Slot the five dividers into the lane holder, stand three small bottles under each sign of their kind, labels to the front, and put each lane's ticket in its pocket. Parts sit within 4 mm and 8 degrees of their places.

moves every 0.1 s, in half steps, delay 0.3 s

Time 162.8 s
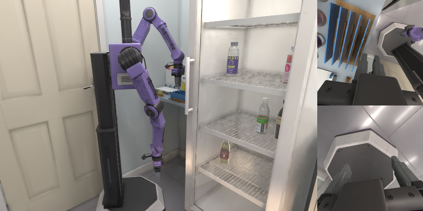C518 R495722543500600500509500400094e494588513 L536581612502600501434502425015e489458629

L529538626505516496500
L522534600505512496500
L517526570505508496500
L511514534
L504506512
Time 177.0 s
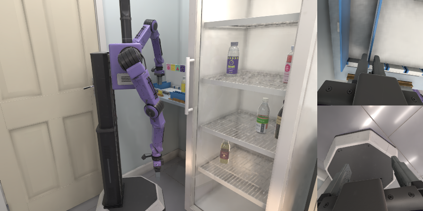C518 R495722543500600500509500400094e494589513 L504595710500600500562500421015e488472665

L569502361498582501500
L571508360498582501500
L571508360500582500500e524492442
L569506359499582498500e524496442
L569506359499582498500
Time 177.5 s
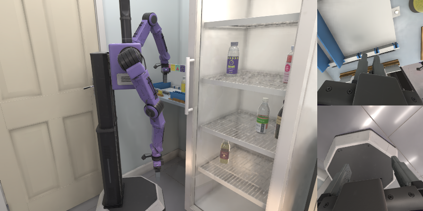C518 R495722543500600500509500400094e493589513 L517588683500600500513500401015e487463650

L569506359497582500500
L569510364499580498500
L564512375499574498500
L548518404499556498500
L534522435497536500500
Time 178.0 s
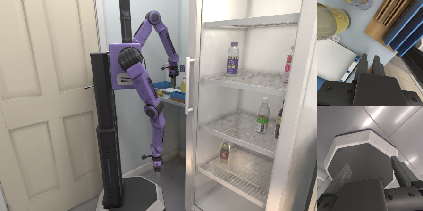C518 R495722543500600500510500400094e494589513 L532590651500600500449500414015e493462636

L518518467497518500500
hold
L502502499499502498500
hold
hold
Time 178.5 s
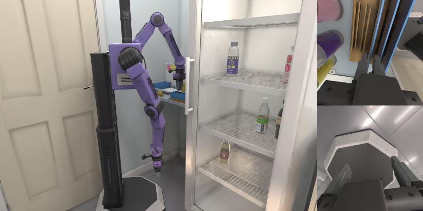C518 R495722543500600500509500400094e494589513 L541594634500600500423500436015e500465629

hold
L500514500
L498530501
L496538501
L498536501
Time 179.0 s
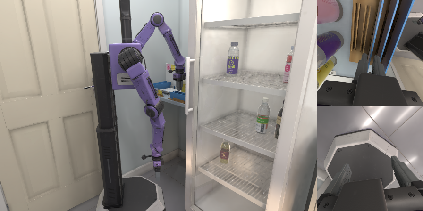C518 R495722543500600500509500400094e494589513 L541594634500600500423500436015e500466630

L500522500
L499510498500500500485
hold
hold
L500500500
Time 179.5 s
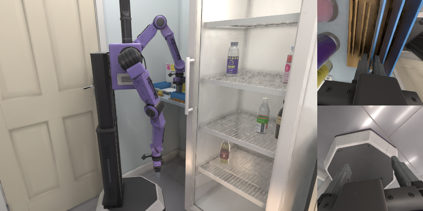C518 R495722543500600500509500400094e494589513 L541601634500600500423500436013e505470630

L500496500
L500474500
L498448501500498500500
L492434509500492500500
L477438522500482500500
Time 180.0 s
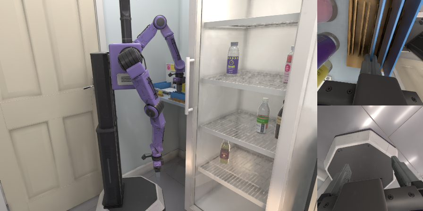C518 R495722543500600500509500400094e494589513 L541600634500600500423500437003e505470630

L449458553500460500500
L425478583500438500500
L404494606498422501500
L396500615500414503500
L394502619501410502500
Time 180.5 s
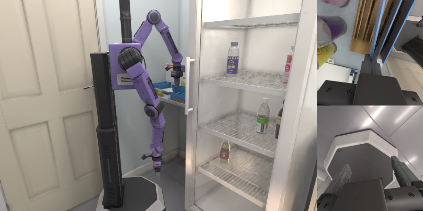C518 R495722543500600500509500400094e494589513 L535588640501600500435500424003e494461631

L399502622501408502500e475496536
L419502632501404502500e489506543
L446502642501400502500e506518548
L484504646502404503500e528532551
L515510638502414503500e546542548
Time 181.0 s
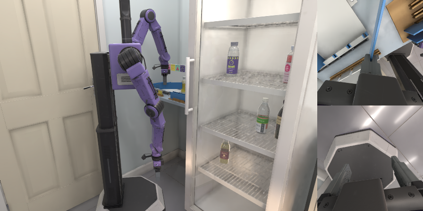C518 R495722543500600500509500400094e494589513 L512588667501600499498499400003e484458641

L528520604503438500500e547546543
L523528565503462500500
L511522532502482499500
hold
hold
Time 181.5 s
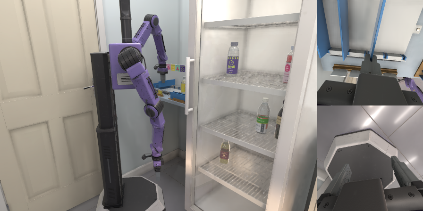C518 R495722543500600500509500400094e493588513 L510590694500600499557499418003e490465652

hold
hold
hold
hold
L504502502
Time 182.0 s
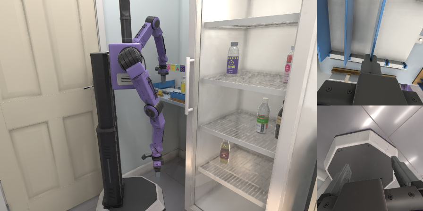C518 R495722543500600500509500400094e493588513 L511593698500600499564499423003e492468655

L506508505
L506520505
L504532502
L500538500502500499500
L500534500
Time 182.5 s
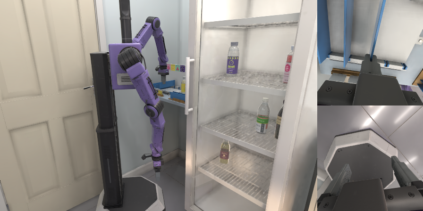C518 R495722543500600500509500400094e493588513 L512594699500600499564499423003e493469656

L500522500
hold
hold
L499502498500500500512
hold
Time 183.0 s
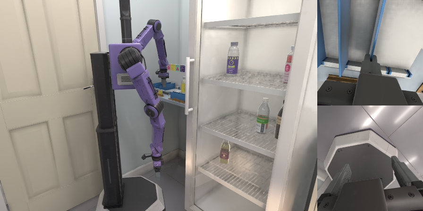C518 R495722543500600500509500400094e493588513 L513601699501600500564500423003e495473660

L500502500
hold
L502496499
L500478497
L502456493500504500500
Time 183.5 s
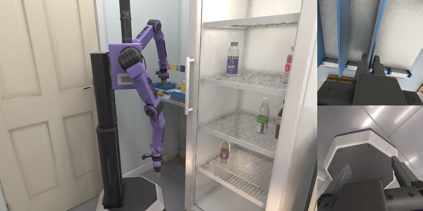C518 R495722543500600500509500400094e493589513 L513601699500600500564500423015e495473660

L509434471500518500500
L519428441500538500500
L531448407500560500500
L538478384500576500500
L545500372498584501500
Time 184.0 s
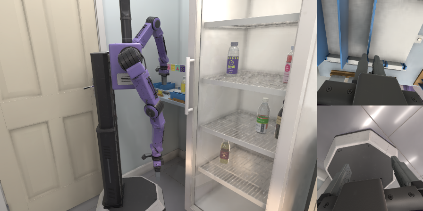C518 R495722543500600500509500400094e493588513 L514592696501600500558500419015e493469656

L545506369498586501500
L547508368498586501500
L545508367500586500500
L545506367500586500500
L544506368500586500500
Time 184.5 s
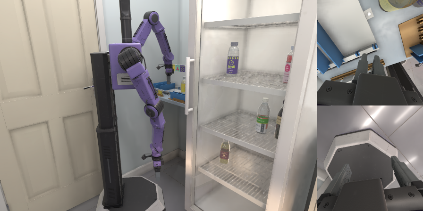C518 R495722543500600500509500400094e493589513 L523588669500600500501500400015e490461642

L543510376497582500500
L539514389497574500500e524512462
L529520419497554500500
L519522446499534498500
L510518473499516498500
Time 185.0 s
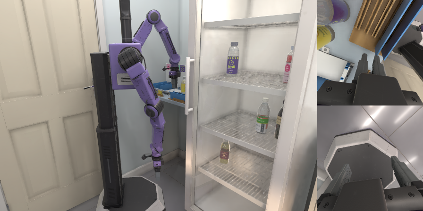C518 R495722543500600500509500400094e493588513 L533590639499600501438500422015e494461631

hold
hold
hold
L498514501
L498528501
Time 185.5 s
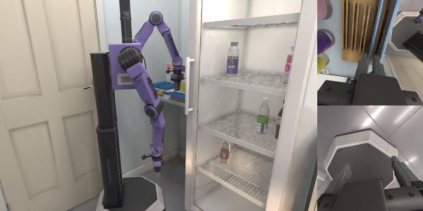C518 R495722543500600500509500400094e494588513 L536594630500600500423500437015e498464626

L498538501
L500536503
L498524501
L498510501500500500485
hold
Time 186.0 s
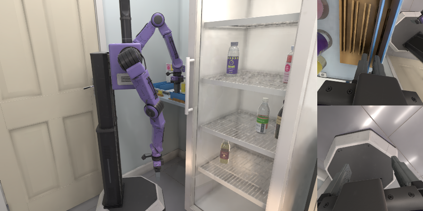C518 R495722543500600500509500400094e493589513 L536599630500600500423500436015e501466627

hold
hold
L502496499
L502474499
L498450501500498500500
L488438511500492500500
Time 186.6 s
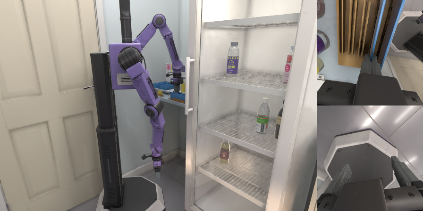C518 R495722543500600500509500400094e493589513 L536601630500600500423500436003e504468627

L472442526500480500500
L442460553500458500500
L414478579500436500500
L396492598500422500500
L390496607500414500500
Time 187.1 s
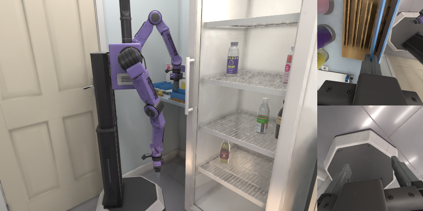C518 R495722543500600500509500400094e493589513 L534591632500600500426500433003e495462628

L397498616501408502500
L415498623501400502500
L467498629501396502500
L519498630501394502500
L565502621501404502500
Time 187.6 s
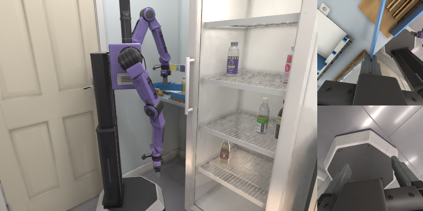C518 R495722543500600500509500400094e494589513 L512588654501600499477499403003e483456636

L585508601501420502500e582550514
L570522567503446500500e570548513
L543530538502470499500
L516526515502488499500
hold
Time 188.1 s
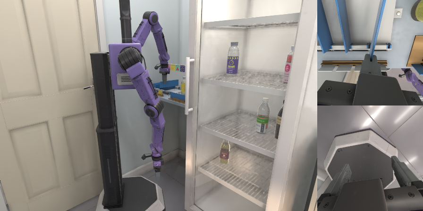C518 R495722543500600500509500400094e493588513 L516588681500600499552499415003e491462644

hold
hold
hold
hold
L502502503
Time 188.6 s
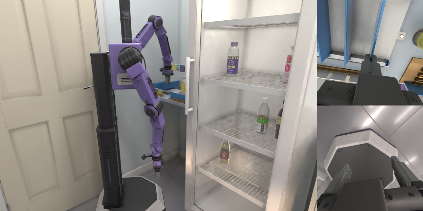C518 R495722543500600500509500400094e494588513 L521593686500600500564500423003e497468647

L506508505499500498500
L505520504
L504532502
L500538500
L500534500
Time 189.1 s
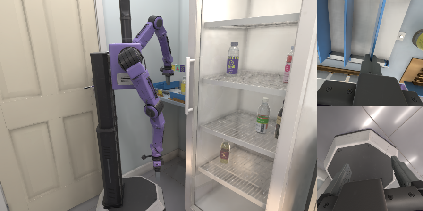C518 R495722543500600500509500400094e494589513 L522593687500600500563500423003e498468647

L500522500
L500510500502500499500
hold
L499500498
hold
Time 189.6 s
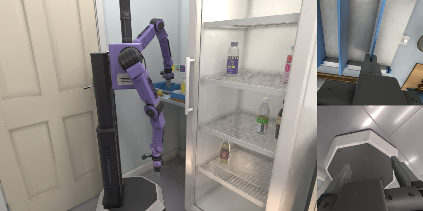C518 R495722543500600500509500400094e494589513 L522600687500600499563499423003e500473652

L500500500500500500512
hold
hold
hold
L500496500
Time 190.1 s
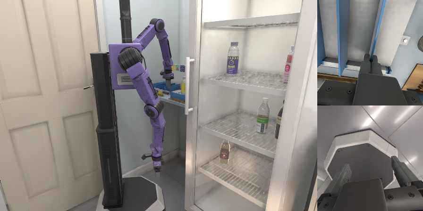C518 R495722543500600500509500400094e494589513 L522601687500600500563499423015e500473652

L502478499
L502458493500506500500
L505442464500526500500
L509442428500552500500
L514458392500578500500
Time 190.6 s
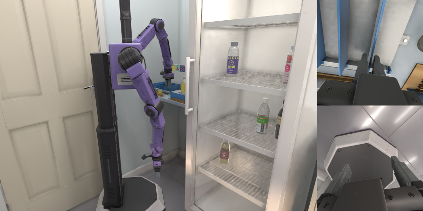C518 R495722543500600500509500400094e494589513 L522600687500600500563499423015e500472651

L519480371501594502500
L520496363501602502500
L522500362500604500500
L522500359498604501500
L521500360498604501500e497492450
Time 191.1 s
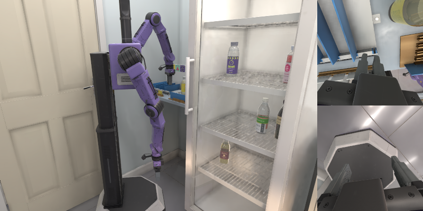C518 R495722543500600500509500400094e494589513 L525589669500600500524500403015e493462639

L519504368497596500500
L517512382497584500500
L514522415497560500500
L509526448499538498500
L505520476499518498500
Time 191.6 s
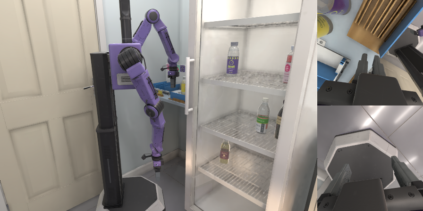C518 R495722543500600500509500400094e494589513 L530589638500600501445500416015e492460627

L501510492
hold
hold
hold
L500516500
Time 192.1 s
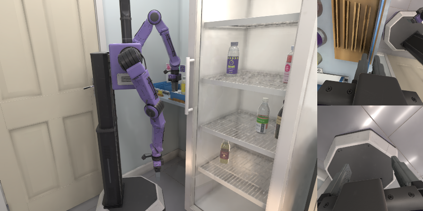C518 R495722543500600500509500400094e494589513 L531593626500600500423500436015e496462624

L498530501
L500538503
L500534503
L498522501
L497510500500500500485
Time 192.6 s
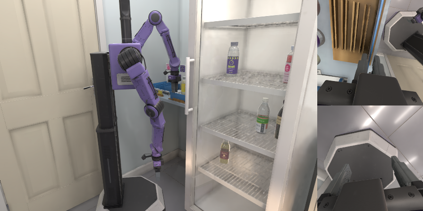C518 R495722543500600500509500400094e494589513 L531596626500600500423500436015e498464624

hold
hold
hold
L500496500
L500474500
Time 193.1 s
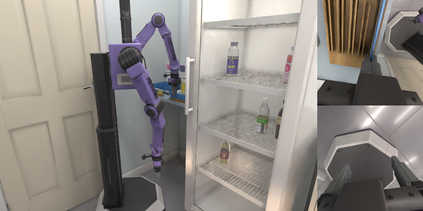C518 R495722543500600500509500400094e494589513 L531601626500600500423500436003e502467625

L498450501500498500500
L493438510500488500500
L481442524500470500500
L461462551500440500500
L443480577500412500500
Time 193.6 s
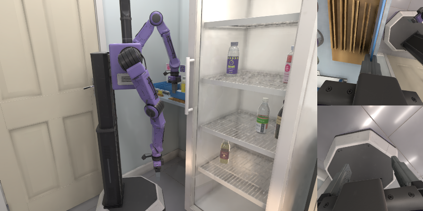C518 R495722543500600500509500400094e494589513 L531595626500600500423500436003e499464625

L430492594498394501500
L425496600500386500500
L430498604501382502500
L446498608501382502500e502502519
L490498610501392502500
